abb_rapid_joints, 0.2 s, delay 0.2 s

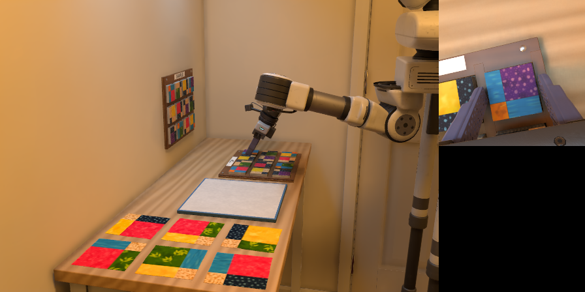R joints -23 106 97 117 107 79 -97, 700 -250 827, 46 -1 -89, -1 -100 0, 61. Torso joints 526. Base. Camera 414 1336 1283, 24 -93 -26, -97 -24 -1
MoveAbsJ [-23.3,105.7,96.9,117.1,106.8,78.8,-97.2], vmax, fine, tool0;
g_MoveTo 60.6;
Set_torso [526.1];
Set_base [0.0,0.0,0.0];

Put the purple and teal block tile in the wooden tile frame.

MoveAbsJ [-24.2,108.3,92.8,116.5,102.5,80.6,-94.9], vmax, fine, tool0;
Set_base [0.0,0.3,0.0];
